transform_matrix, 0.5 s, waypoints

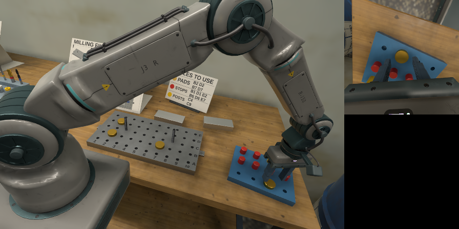R 328 -549 67, 1 0 -100, -35 94 -1, 48. Base. Camera -131 -283 552, 80 15 -58, 25 -96 9
matrix: -0.937 -0.349 0.012 0.328 -0.349 0.937 -0.002 -0.549 -0.010 -0.006 -1.000 0.067; gripper: 0.048
base: 0.000 0.000 0.000

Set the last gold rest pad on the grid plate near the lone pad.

matrix: -0.937 -0.349 0.013 0.328 -0.349 0.937 -0.005 -0.548 -0.010 -0.009 -1.000 0.036
